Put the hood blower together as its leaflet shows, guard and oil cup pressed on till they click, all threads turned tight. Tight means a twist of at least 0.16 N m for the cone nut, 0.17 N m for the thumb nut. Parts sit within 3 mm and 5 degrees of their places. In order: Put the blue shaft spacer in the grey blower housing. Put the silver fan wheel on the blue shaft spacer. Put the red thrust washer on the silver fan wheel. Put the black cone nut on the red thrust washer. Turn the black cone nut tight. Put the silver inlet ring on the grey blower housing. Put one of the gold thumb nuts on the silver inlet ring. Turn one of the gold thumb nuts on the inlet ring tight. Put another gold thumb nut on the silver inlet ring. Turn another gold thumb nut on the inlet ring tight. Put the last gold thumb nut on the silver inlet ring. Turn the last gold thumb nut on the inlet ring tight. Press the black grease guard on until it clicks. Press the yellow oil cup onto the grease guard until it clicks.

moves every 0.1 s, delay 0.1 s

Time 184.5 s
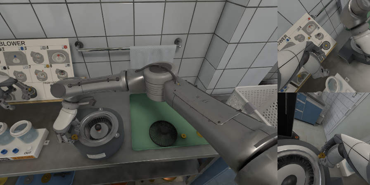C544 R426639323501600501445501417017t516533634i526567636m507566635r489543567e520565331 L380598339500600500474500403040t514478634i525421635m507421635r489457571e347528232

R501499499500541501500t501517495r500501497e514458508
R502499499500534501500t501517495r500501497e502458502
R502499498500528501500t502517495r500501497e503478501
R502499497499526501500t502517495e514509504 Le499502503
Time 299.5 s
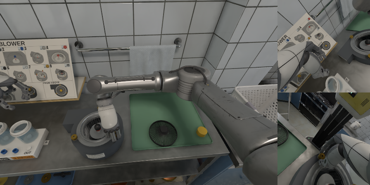C544 R472638327500600499527499404021t515529634i526566636m507567636r489544571e545573337 L380598339500600500474500403040t514478634i525421635m507421635r489457571e347528232

R501500500501534500500t502518495i498493497m499490496r500500497
R502499500500550500500t501516495i498492497r500500497e544505501
R502499500500555500500t501515496r500500497
R502499500500555501500t501515496m500491497r500500497
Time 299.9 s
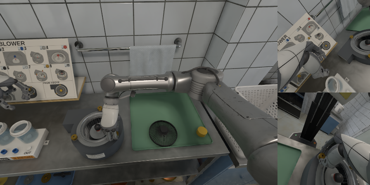C544 R472638327501600500474500403017t516533633i525567635m506565635r489544568e556574337 L380598339500600500474500403040t514478634i525421635m507421635r489457571e347528232

R502499500500555501500t501515496i499491498r500500497
R502500500500555501500t500514496r500500497
R502500500500554501500t500514496r500501497
R502500499500553502500t500514496i498491497m500491496r500501497e531531482
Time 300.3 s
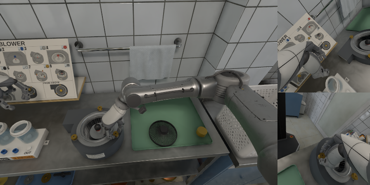C544 R472638327502600500416502445016t516533634i526567635m506565635r489544565e577576334 L380598339500600500474500403040t514478634i525421635m507421635r489457571e346528232

R502500498501554502500t500515496
R502500498501555501500t500515495i498492497r500501498
R502499499501555501500t500515495
R501499499501555500500t500515495r500501499
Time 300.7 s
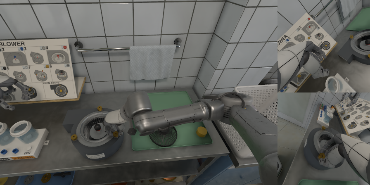C544 R472638327501600499403501522016t516533634i526566635m507565635r489545562e585593325 L380598339500600500474500403040t514478634i525421635m507421635r489457571e346528232

R501500499501556500500t500515495r500501499
R501499499501545500500t500509498i499496499m500495498
R501498498501522499500t500501500i500500501m500499500r500499500
R501499499501506499500t500501500i500501500m500501500r500499501
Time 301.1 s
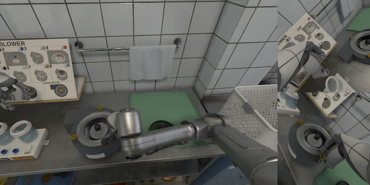C544 R473639328499600498445501584017t516532634i526566635m507564635r489546560e572613317 L380598339500600500474500403040t514478634i525421635m507421635r489457571e347528232

Rt500500499i500501500m500501500
R501498499501489500500t500500499i500501500m500501500
R501498499501467500500t500499500i500501500m500501500
R501498499500451500500t499496500i500504499m500505499
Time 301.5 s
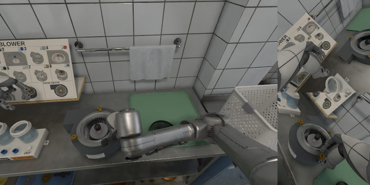C544 R473638327500600500444500583021t515530633i526568636m507566636r489545561e572613317 L380598339500600500474500403040t514478634i525421635m507421635r489457571e347528232

R501497499499446501500t499495500i500505499m500509499r500499504
R501497499499446501500t500497500i500504500r500499506
R501497499499446501500t500500501m500503501r500498507
R501498500498446501500r500499506
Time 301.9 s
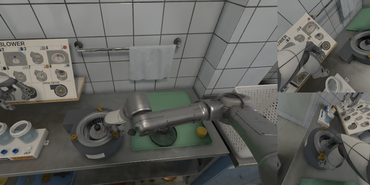C544 R472638327502600501401502510031t515526634i526573635m507573634r489544566e584594325 L380598339500600500474500403040t514478634i525421635m507421635r489457571e346528232

R501499501498448501500t500502500
R500499501498448501500m500503501r500500502
R500498499498447501500m500503501r500500501
R500497497498446500500m500501500
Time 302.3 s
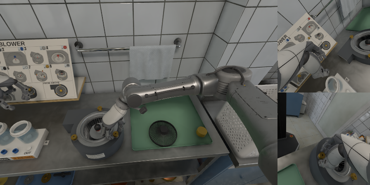C544 R472638328501600501417501444029t515528634i526573635m507573635r489543570e577572335 L380598339500600500474500403040t514478634i525421635m507421635r489457571e346528232

R500498497499445500500
R500499497499445500500t500502500i500498500m500496499
R501500497499445499500t501504500i500495500m500494500
R501500498500453499500
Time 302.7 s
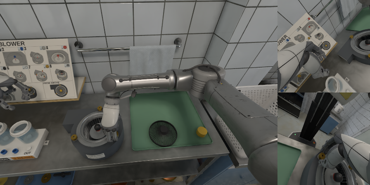C544 R472638327499600500494500400027t515529634i526572635m507572635r489543571e557572337 L380598339500600500474500403040t514478634i525421635m507421635r489457571e347528232

R500500498500474499500t501503500i500495500m500495500e472496498
R501499498500491498500t500498500i500495500m500495500
Ri499500500m500495500
R502499499501500500500t500501500i499499500m500499500
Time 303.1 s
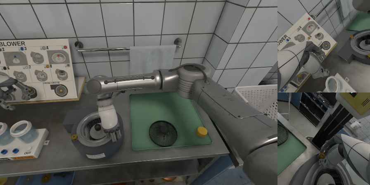C544 R473639327500600499528499404020t515530634i526567636m507566636r489543571e545571337 L380598339500600500474500403040t514478634i525421635m507421635r489457571e347528232

Rt501509498i499496498m500497498r500500499
Rt501515497i499492498m500495497r500500497
R501500500500509500500t501511497i499494498
R501499500500530500500t501511497r500500497
